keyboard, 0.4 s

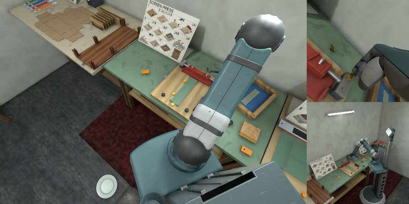R 438 715 607, 9 99 14, 55 -17 82, 0, tips 21 44 80, 18 47 124, 6 44 74. Base. Camera 766, 0 87 50, 100 0 0

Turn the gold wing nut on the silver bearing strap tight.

> a9 r13 w11 q1 B -1 0 -0.3
